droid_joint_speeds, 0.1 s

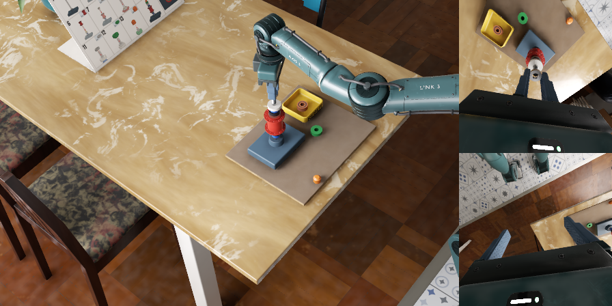R joints 95 7 -77 113 100 -100 108, 286 39 364, 0 0 -100, 0 100 0, 110. L joints 75 47 -63 48 72 -94 35, 567 477 238, 0 0 -100, -61 79 0, 22. Torso joints 466. Camera -449 1240 1573, 54 -32 -78, -60 -79 -9

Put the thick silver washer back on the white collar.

[0.00, 0.00, 0.00, 0.00, 0.00, 0.00, 0.00, 0.00, -0.03, 0.01, -0.31, -0.06, 0.21, 0.26, 0.00, 1.00, -0.001]
